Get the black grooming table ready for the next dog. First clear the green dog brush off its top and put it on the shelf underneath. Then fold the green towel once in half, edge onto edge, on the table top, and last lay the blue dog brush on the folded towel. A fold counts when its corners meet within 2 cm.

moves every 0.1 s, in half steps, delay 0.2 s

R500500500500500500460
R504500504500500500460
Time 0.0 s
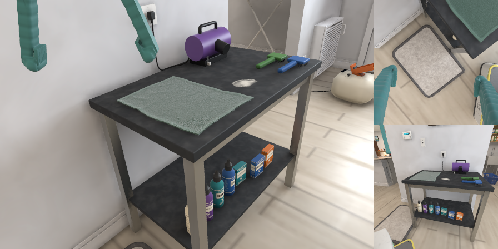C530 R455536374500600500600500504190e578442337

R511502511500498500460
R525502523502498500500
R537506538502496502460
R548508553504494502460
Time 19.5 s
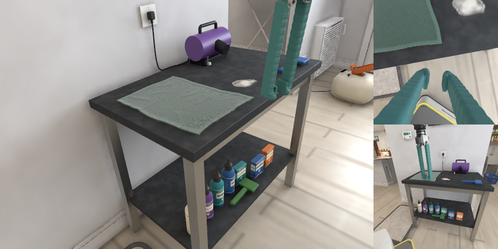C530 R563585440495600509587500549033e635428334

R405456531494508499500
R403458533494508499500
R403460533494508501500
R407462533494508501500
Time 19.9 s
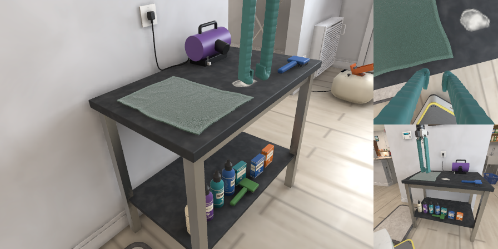C530 R546574444499600505590499543033e625430344

R421466529496508500500
R432474524496506500500
R454482517
R469492514498502502500
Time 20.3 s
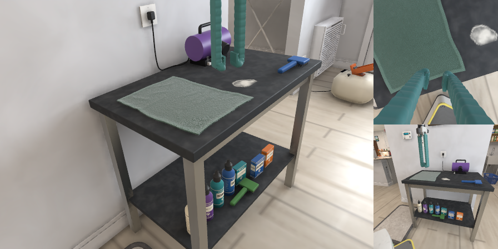C530 R527565450501600501593499538033e611435356

R485494506
hold
hold
hold
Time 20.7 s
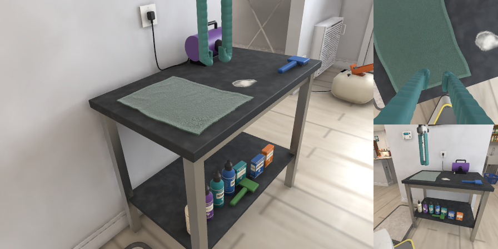C530 R519562453501600499593499536033e605437361

R508510503500502500500
R519520508500506500500
R534538514500512502500
R548554517502516502500
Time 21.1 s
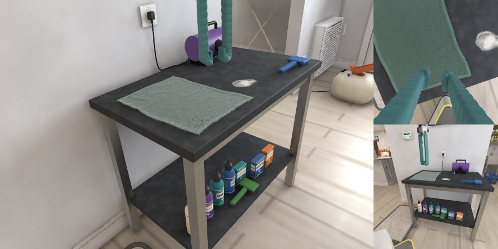C530 R520563453501600499593500536033e606437361

R561568521502520500500
R567574524502522500500
R569578526502524500500
R567576524502522500500
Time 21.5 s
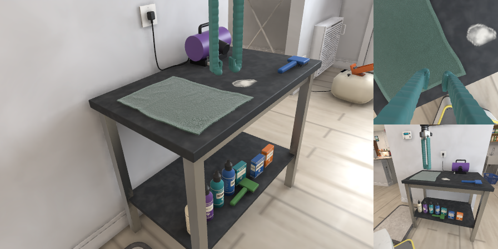C530 R529573457500600500597501525033e610436361

R557570520502518498500
R544562515502514498500
R525550509502510498500
R513538505
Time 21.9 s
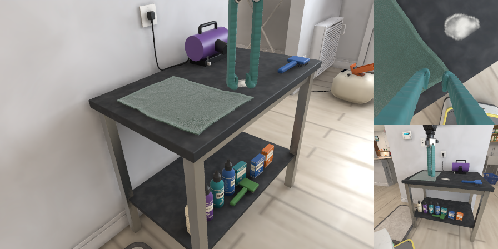C530 R543590462499600499600501509033e613436365

R504524502
R502514500
R500506500
hold
